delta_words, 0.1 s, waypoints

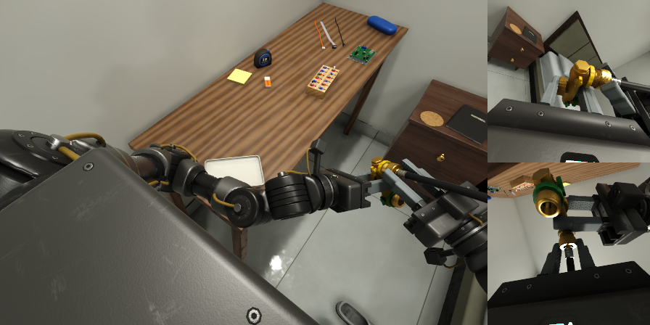R 278 384 258, -44 8 90, -89 13 -44, 30. L 279 443 278, 96 13 26, 28 -64 -72, 36. Camera 645, 0 81 59, 100 0 0

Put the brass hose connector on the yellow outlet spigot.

R right 0 tipnear 8 cw 16 tipleft 18 close 30 L right 1 up 1 away 1 tipleft 1 close 36
